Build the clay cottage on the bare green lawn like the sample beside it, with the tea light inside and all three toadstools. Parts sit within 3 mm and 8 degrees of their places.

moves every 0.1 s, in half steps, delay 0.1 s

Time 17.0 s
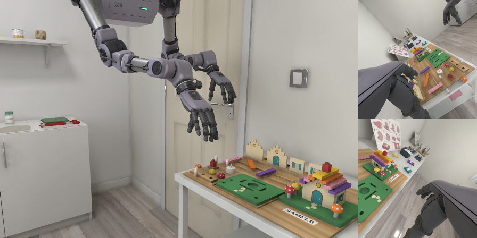C510 R515550462500600500558500418096t515488623i526605624m505606625r484606622l460602603e433485526 L545536573500600500442500582096t515512623i526395624m505394625r484394622l460398603e486482660

hold
B500500502
B499498507
B499496514
B498494521
B498493528
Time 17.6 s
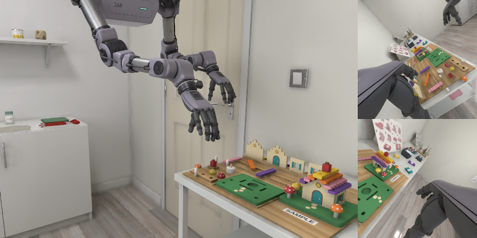C510 R517550464500600500560500420096t515488623i526605624m505606625r484606622l460602603e434485526 L544536575500600500440500580096t515512623i526395624m505394625r484394622l460398603e482482661

B497491535
B496490542
B495488549
B495486554
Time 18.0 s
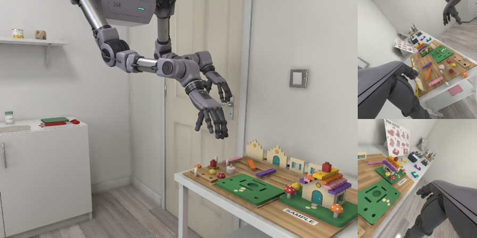C510 R525550471500600500567500426096t515488623i526605624m505606625r484606622l460602603e436485525 L542536584500600500433500574096t515512623i526395624m505394625r484394622l460398603e473481664

B495485559
B495483565
B495482569
B494481574
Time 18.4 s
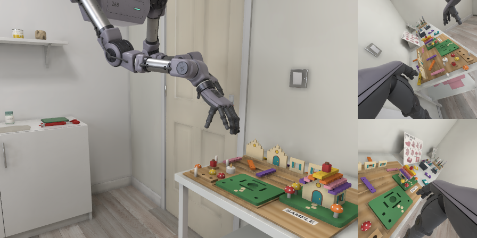C510 R538550488500600500580500440096t515488623i526605624m505606625r484606622l460602603e441485524 L533536603500600500420500560096t515512623i526395624m505394625r484394622l460398603e447481668

B494480578
B494479581
B494478585
B494478586
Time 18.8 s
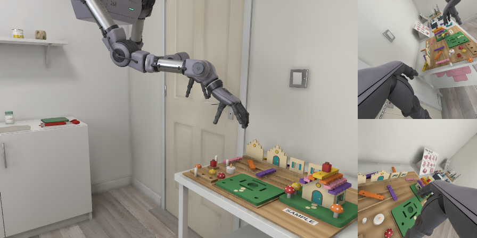C510 R549550511500600500591500459096t515488623i526605624m505606625r484606622l460602603e447485524 L518536621500600500409500541096t515512623i526395624m505394625r484394622l460398603e420481666

B493478588
B493477589
B493477589
B494477589
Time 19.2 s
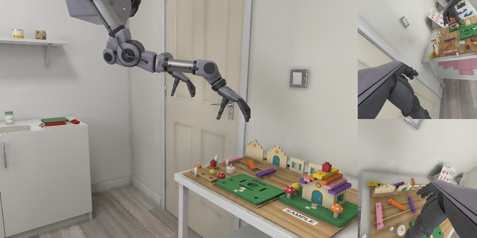C510 R555550539500600500599500484096t515488623i526605624m505606625r484606622l460602603e453485526 L498536638500600500401500516096t515512623i526395624m505394625r484394622l460398603e391481656

B494478588
B493478588
B493478587
B493478583
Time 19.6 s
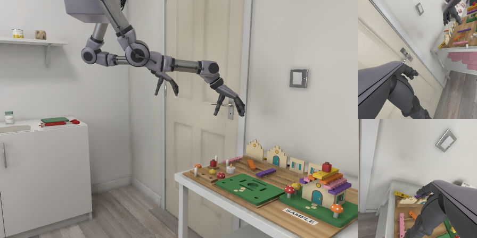C510 R554550568500600500600500509096t515488623i526605624m505606625r484606622l460602603e458485530 L474536649500600500400500491096t515512623i526395624m505394625r484394622l460398603e366481640

B494479579
B494481576
B495482572
B495483568
